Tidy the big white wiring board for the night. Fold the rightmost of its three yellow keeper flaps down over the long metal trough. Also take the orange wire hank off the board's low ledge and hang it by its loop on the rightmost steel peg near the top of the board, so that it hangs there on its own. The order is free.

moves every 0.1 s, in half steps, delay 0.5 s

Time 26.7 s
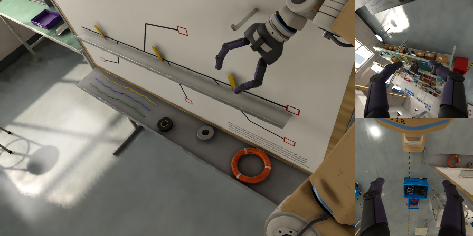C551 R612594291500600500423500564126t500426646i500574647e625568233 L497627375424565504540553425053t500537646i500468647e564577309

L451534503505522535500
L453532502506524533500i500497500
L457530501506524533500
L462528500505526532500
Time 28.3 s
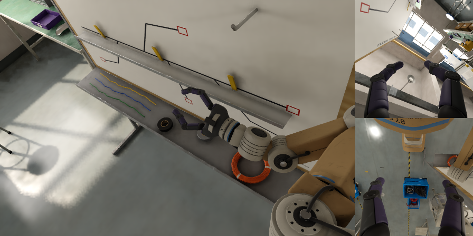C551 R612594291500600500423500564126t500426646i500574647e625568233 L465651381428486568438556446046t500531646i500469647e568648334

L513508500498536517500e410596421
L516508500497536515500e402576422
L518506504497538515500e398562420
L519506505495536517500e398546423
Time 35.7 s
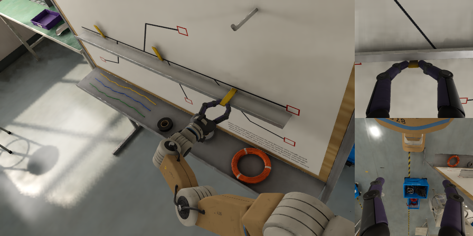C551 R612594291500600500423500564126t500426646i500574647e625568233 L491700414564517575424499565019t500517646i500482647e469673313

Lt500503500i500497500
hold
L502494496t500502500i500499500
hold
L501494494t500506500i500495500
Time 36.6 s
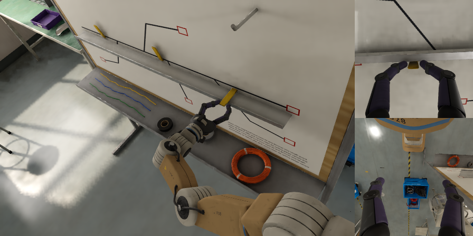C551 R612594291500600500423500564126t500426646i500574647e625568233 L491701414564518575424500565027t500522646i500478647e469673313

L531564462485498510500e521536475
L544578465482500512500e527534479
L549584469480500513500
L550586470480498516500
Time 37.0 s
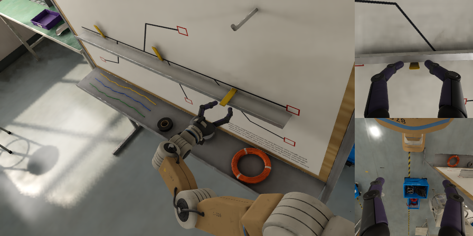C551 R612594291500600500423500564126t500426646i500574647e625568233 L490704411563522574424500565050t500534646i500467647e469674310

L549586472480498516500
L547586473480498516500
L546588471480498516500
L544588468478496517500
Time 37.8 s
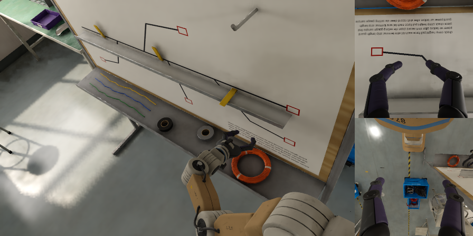C551 R612594291500600500423500564126t500426646i500574647e625568233 L508741398554553566422502563052t500535646i500466647e481688301

L540568466478496517500
L535558477482498512500
L521544488486498508500
L509526493492498506500
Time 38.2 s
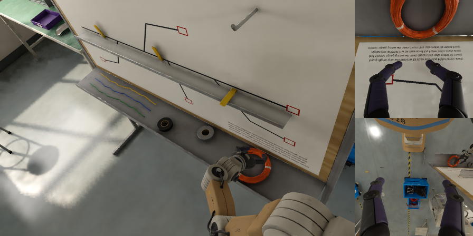C551 R612594291500600500423500564126t500426646i500574647e625568233 L516761390543570556420500560052t500535646i500466647e488693298

L502510496
hold
hold
hold
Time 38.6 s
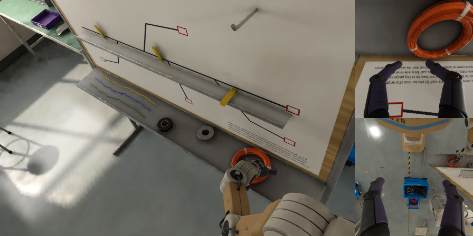C551 R612594291500600500423500564126t500426646i500574647e625568233 L523775385535581547419501559052t500535646i500466647e494695301

L500504497
L502514499
L502526499
L502536499t500495500i500505500
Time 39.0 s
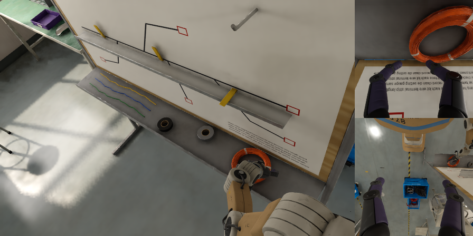C551 R612594291500600500423500564126t500426646i500574647e625568233 L523776385533582546419500558052t500535646i500466647e495695301

L500542497t500494499i500510498
L500540497t500496500i500504500
L499530498t500492498i500512497
L500518497498500501500t500500501i500498500
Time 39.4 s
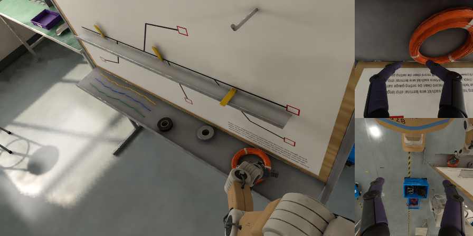C551 R612594291500600500423500564126t500426646i500574647e625568233 L523780385533582546419500558052t500535646i500466647e497695303

hold
L499498496
Lt500497501i500503501
Li500504501
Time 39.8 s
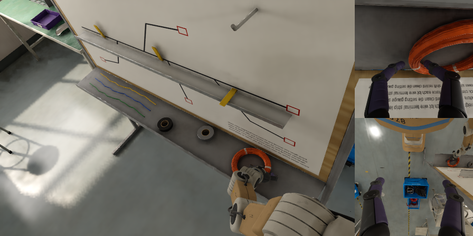C551 R612594291500600500423500564126t500426646i500574647e625568233 L524789386534582546419500558039t500529646i500473646e501694311

Lt500496500
Lt500495500i500505500
Lt500494500i500506500
hold
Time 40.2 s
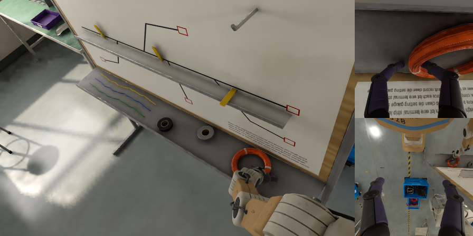C551 R612594291500600500423500564126t500426646i500574647e625568233 L523790386533582546419500559038t500526646i500472646e502693313

Lt500494500i500506500
Lt500494500i500506500
Lt500499500i500506500
Lt500491497i500512496
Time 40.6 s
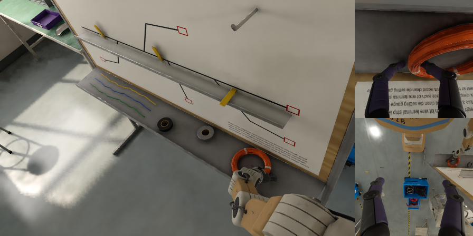C551 R612594291500600500423500564126t500426646i500574647e625568233 L523790386533582546419500558030t500522646i500476647e502693313

Lt500482492i500524489
Lt500475488i500532483
Li500531484
hold
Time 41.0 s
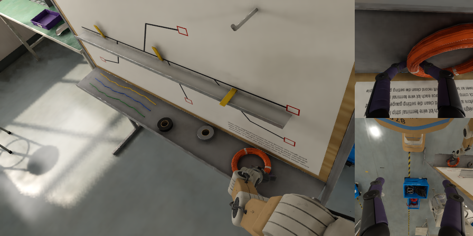C551 R612594291500600500423500564126t500426646i500574647e625568233 L523790386533582546419500558024t500520647i500479647e502693313

Li500531485
hold
hold
L503488490502502499500
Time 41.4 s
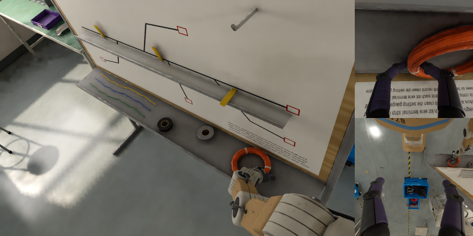C551 R612594291500600500423500564126t500426646i500574647e625568233 L523790386533582546419499558020t500518646i500482646e502693313

L500474487503502498500
L490448487509504495500t500479491i500528487e471510447
L481426482514506492500t500482493i500523490e459508433
L471408477521508488500t500479491i500526488
L466398473527510486500t500477490i500528487
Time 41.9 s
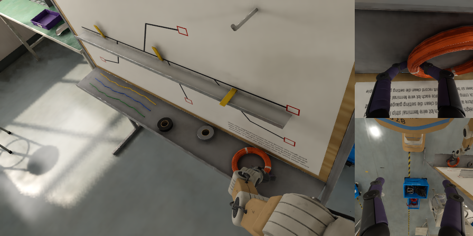C551 R612594291500600500423500564126t500426646i500574647e625568233 L523790385533582546419500559020t500518646i500482646e501694311

L463392473532510485500t500475488i500529486
L463394476533510484500
L464392477536510484500
L468392479536510487500e472482448
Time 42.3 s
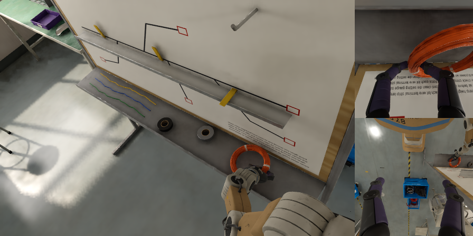C551 R612594291500600500423500564126t500426646i500574647e625568233 L519776383539576552421499562020t500519646i500483645e492695297

L473392478537510489500
L475390481538510490500
L478390482538508490500
L480390485537508491500
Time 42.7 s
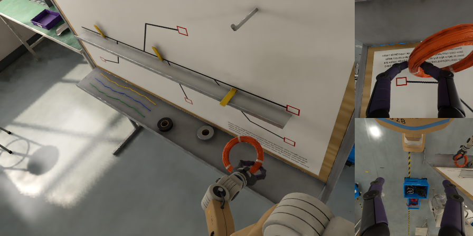C551 R612594291500600500423500564126t500426646i500574647e625568233 L512754378550558564425492566020t500519646i500483645e481691282

L484390487536508494500
L489390489536508494500
L491390492535508495500e494492489
L492386493536510497500
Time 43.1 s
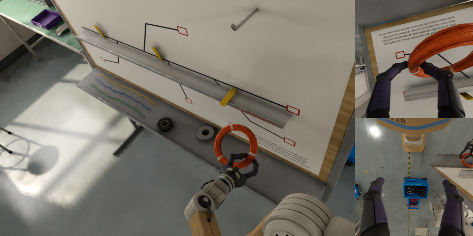C551 R612594291500600500423500564126t500426646i500574647e625568233 L506730375558537573429480567020t500519646i500482645e477687272

L495386494536510497500
L496388495534508498500
L499386498534510498500
L502386499534512498500
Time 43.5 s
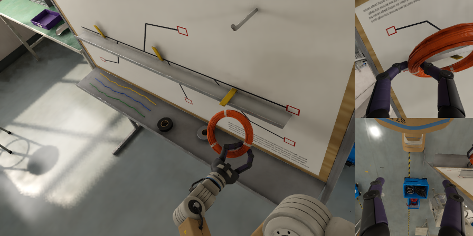C551 R612594291500600500423500564126t500426646i500574647e625568233 L503707373564516576431467565020t500518646i500482645e474684267

L503390500532512498500
L502384503532512498500e486496537
L504386505532512498500
L504386505532514498500
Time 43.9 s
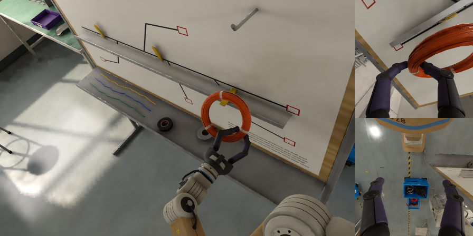C551 R612594291500600500423500564126t500426646i500574647e625568233 L502683373569496572435452559020t500518646i500482645e471682267

L505386506530516499500
L505390509529516498500
L505398509526516497500
L505414506522514498500
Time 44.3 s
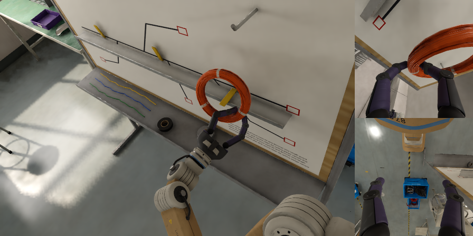C551 R612594291500600500423500564126t500426646i500574647e625568233 L503659374575480563439441553020t500518646i500482646e468680274

L504440502514510499500
L503460500510506500500
L500478497
Lt500478490i500532485
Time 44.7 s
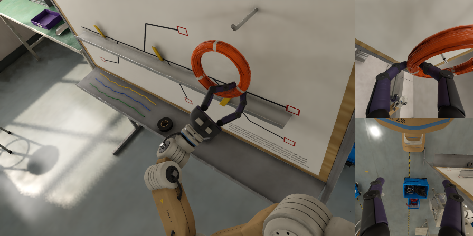C551 R612594291500600500423500564126t500426646i500574647e625568233 L504636376581468548445432548020t500517645i500481646e463675287

L502496496502500499500
hold
hold
hold
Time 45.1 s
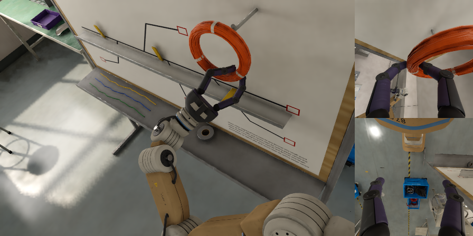C551 R612594291500600500423500564126t500426646i500574647e625568233 L505627377584464542447428545020t500517645i500480646e461672293

hold
L501496494
hold
hold
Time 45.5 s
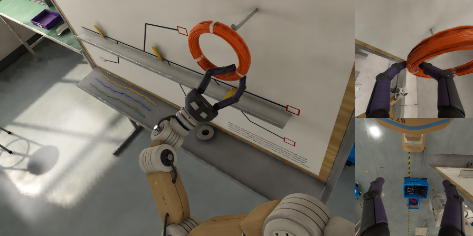C551 R612594291500600500423500564126t500426646i500574647e625568233 L505627377583463541446429545020t500516645i500480647e462673293

hold
L508496504500502503500
L517496515t500479490i500533483
L533496532497504502500
L547496547495504504500
L555494553495504504500
L555496553495504504500
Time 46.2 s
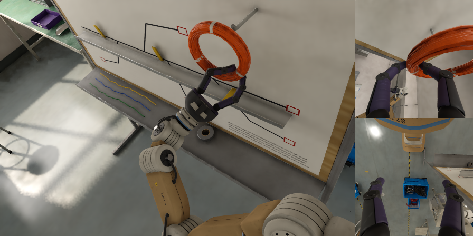C551 R612594291500600500423500564126t500426646i500574647e625568233 L505627377584464541447428545020t500516645i500480647e462672294

L544508542497504505500
L531522529498502504500
L516528513498500501500
L506528501
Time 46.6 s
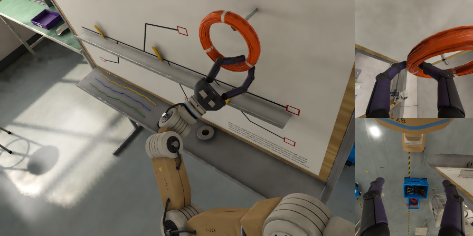C551 R612594291500600500423500564126t500426646i500574647e625568233 L514627387586467539450429549020t500516645i500480647e462669303

L502524496
L501520494
L502510496
hold
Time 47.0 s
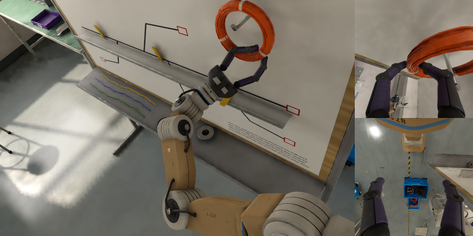C551 R612594291500600500423500564126t500426646i500574647e625568232 L522632395587469538453429552020t500516645i500480647e464667310

L502504496
hold
Lt500482493i500523490
Lt500494498i500508498
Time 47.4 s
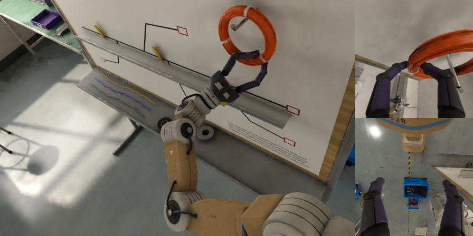C551 R612594291500600500423500564126t500426646i500574647e625568233 L521636394587469538452429551019t500518646i500482646e464668309

Lt500501500i500499500
Lt500502500i500496500
Lt500503499i500494500
Lt500505499i500493500
Lt500505499i500495501
Lt500504500
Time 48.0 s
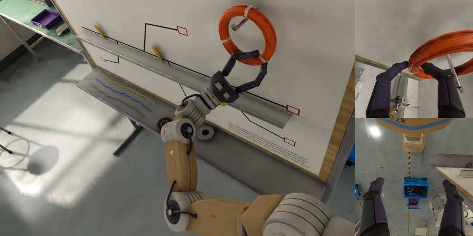C551 R612594291500600500423500564126t500426646i500574647e625568233 L521636395587469538452429551022t500520646i500482646e464668309

Lt500507500i500493501
L494498489t500514500i500484500
L484500482
L469502471
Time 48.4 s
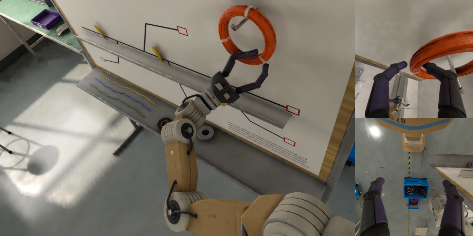C551 R612594291500600500423500564126t500426646i500574647e625568233 L522637395587469538453429552034t500526646i500476646e464669308

L455504459
L442508449e486496463
L434508445
L439506449
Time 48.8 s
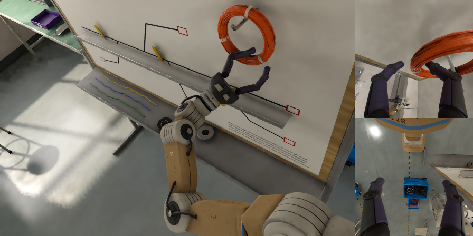C551 R612594291500600500423500564126t500426646i500574647e625568233 L520638393587470538453429552058t500538646i500464647e463669307

L448506454
L464504467
L479500481
L491498489
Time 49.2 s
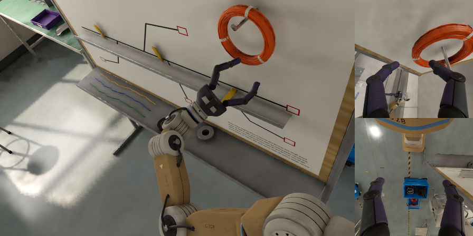C551 R612594291500600500423500564126t500426646i500574647e625567232 L508640384587470539452429552066t500541646i500459646e460668298

hold
hold
hold
hold
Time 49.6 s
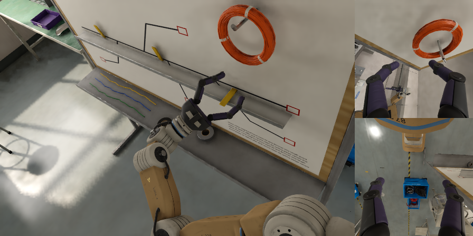C551 R612594291500600500423500564126t500426646i500574647e626567233 L499641378587470538452429552066t500541646i500459646e457666292

hold
hold
hold
hold
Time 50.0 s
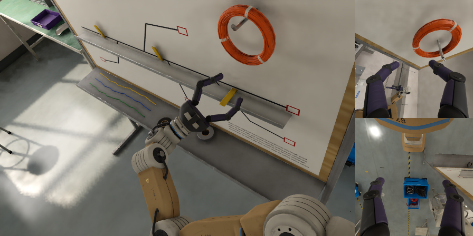C551 R612594291500600500423500564126t500426646i500574647e625567233 L499641377587470538452429552066t500541646i500459646e457665292

hold
hold
hold
hold
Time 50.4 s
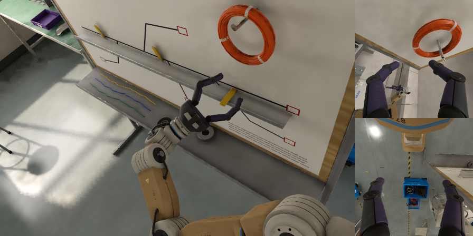C551 R612594291500600500423500564126t500426646i500574647e625567233 L499641377587469538453429552066t500541646i500459646e457665292

done
